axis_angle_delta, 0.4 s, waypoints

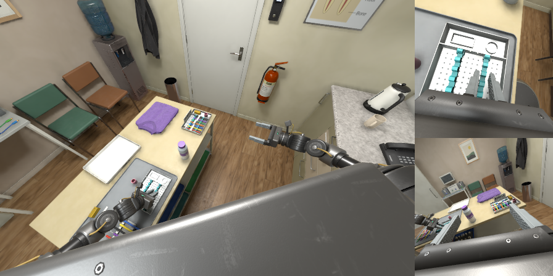R 479 -378 298, 69 71 -16, 70 -70 -15, 110. L 384 232 33, 45 -37 -81, -63 -78 0, 21. Base. Camera 119 -19 881, 54 -15 -83, -26 -96 0

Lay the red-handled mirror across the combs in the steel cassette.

right position: -0.1 -0.1 0.0
left position: -2.2 3.0 2.8; rotation: 0.24 0.37 0.89 13.1; gripper: 1.2
base: 0.0 0.0 0.0
